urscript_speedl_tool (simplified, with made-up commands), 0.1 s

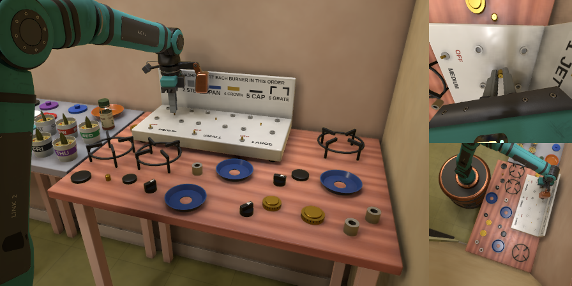R -151 445 1071, 0 100 0, 7 0 100, 12. Camera 522, -1 48 88, 100 2 0

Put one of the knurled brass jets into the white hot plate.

speedl(in_tool([-0.001, 0.001, 0.018, 0.00, 0.00, 0.57]), a=5)
rq_move(255)
